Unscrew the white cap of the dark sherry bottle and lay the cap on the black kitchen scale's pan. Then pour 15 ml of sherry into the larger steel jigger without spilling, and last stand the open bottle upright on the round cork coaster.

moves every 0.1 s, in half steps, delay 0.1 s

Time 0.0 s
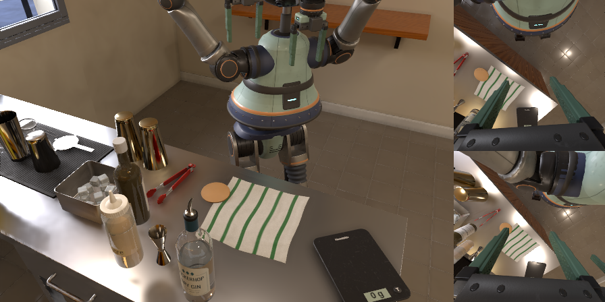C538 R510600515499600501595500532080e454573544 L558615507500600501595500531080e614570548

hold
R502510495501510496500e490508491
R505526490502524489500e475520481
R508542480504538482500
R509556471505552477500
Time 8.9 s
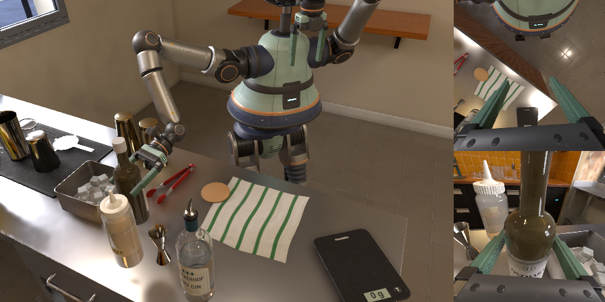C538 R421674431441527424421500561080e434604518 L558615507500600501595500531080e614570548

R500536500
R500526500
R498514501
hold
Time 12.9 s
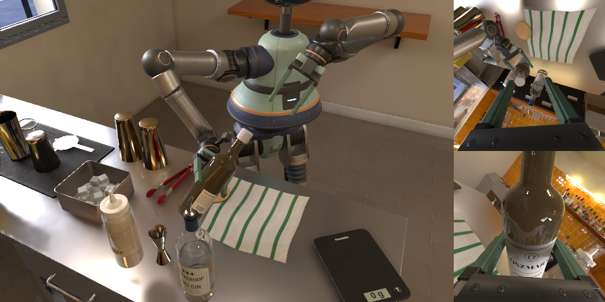C538 R490668424511498401426433493076e447608497 L533628457441572463579542455060e623594524

R543492502498488511500 L490508478488506508500
R522492503498494507500 L495504491493502504500
L497500499
hold
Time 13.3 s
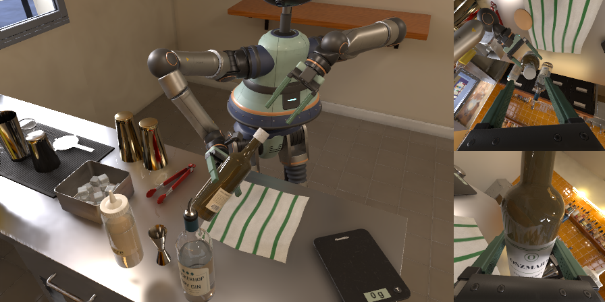C538 R496667425517499401430429489076e450607495 L531630454437567460576543451060e624597523

hold
hold
hold
L501498504
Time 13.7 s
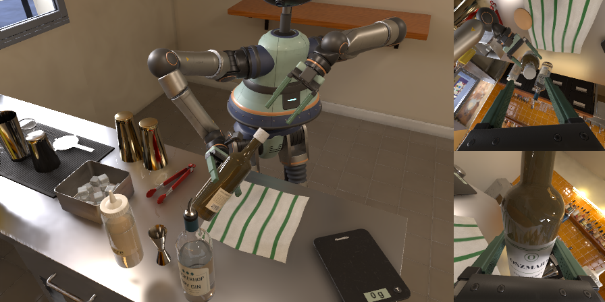C538 R496667425517498401430429489076e450607495 L531629454437567460576543451060e624597523

R499492503
hold
hold
L498500501
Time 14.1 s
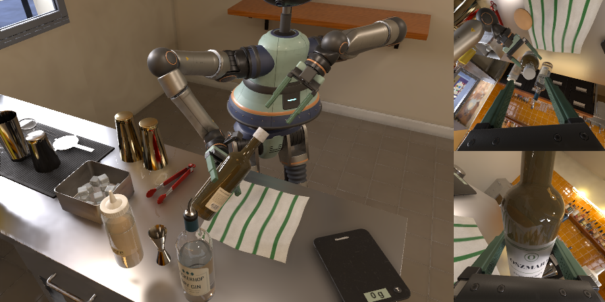C538 R496667425516498401430429489076e450607495 L531629454437567460576543451060e624597523

L490510495
L480520490
L471528484
L471532483
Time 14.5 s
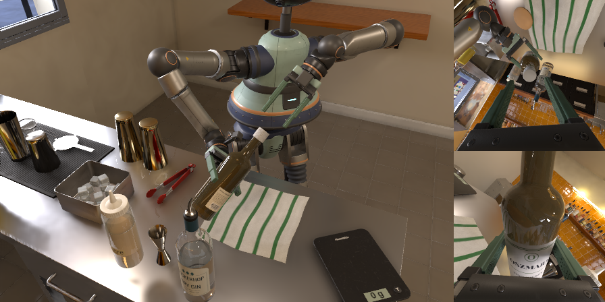C538 R496667425516498401430429489076e450607495 L527633452437567460576543451060e620599521

L471534483
L473530482
L476524485500500500500
L479520488
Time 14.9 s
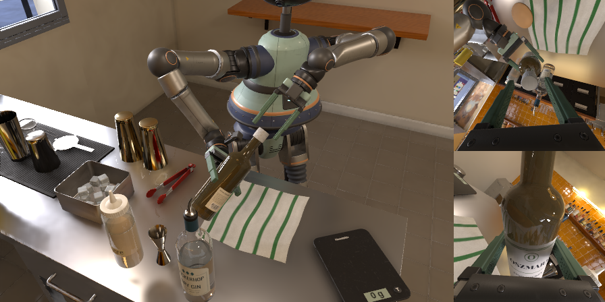C538 R496667425516498401430429489076e450607495 L521640448437567461576543451060e614603517

L490512495
hold
hold
L501498502500500500460
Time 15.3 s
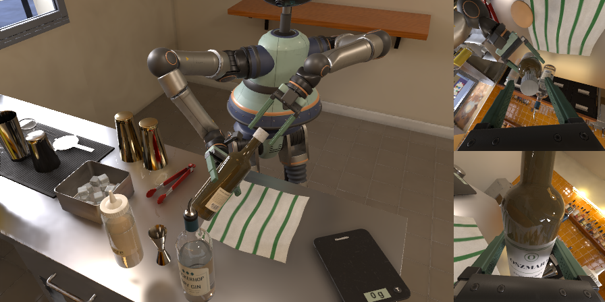C538 R496667425516498401430429489076e450607495 L520642447437567461576543451060e612604516

L501498502500500500460
L501498502500500500460
L501498502500500500460
L501498502500500500460
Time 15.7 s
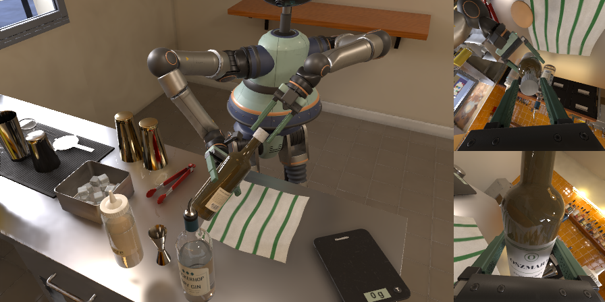C538 R496667425516498401430429489076e450607495 L520641447437567461576543451033e612604516

L501500502500500500467
hold
hold
hold
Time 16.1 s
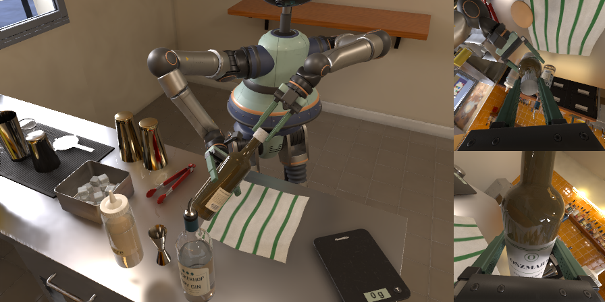C538 R496667425516498401430429490076e450607495 L520642447437567461576543451032e612604516

L501498502513486508500
L501498502530468519500e494484506
R500494500 L501498502549448532500
L501498502562434540500
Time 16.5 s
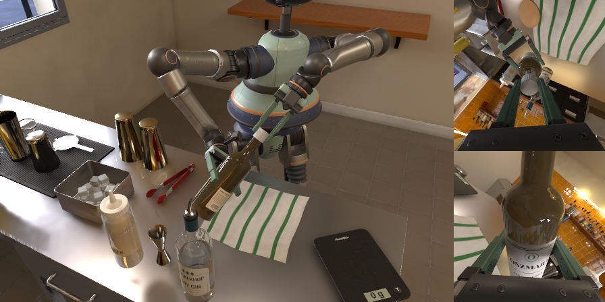C538 R496667425517499401431429489076e450607495 L520641447437567461577560478032e611602517

L501498502567428543500
L501500502568428544500
L501500504570426544500
R501494502498500501500 L501500504567428543500e486474513
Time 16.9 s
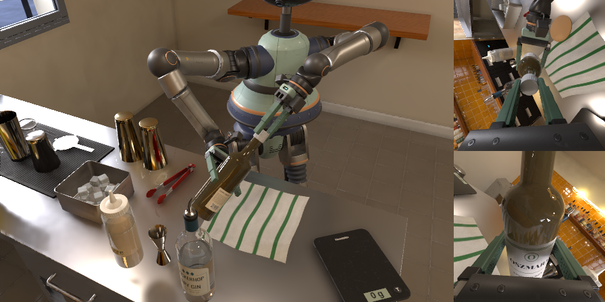C538 R496667425516498401430429489076e450607495 L520641447437567460547573549032e610598519

L501500504570428544500
L501500504570428544500
L501500502570428544500
L501500504570428544500
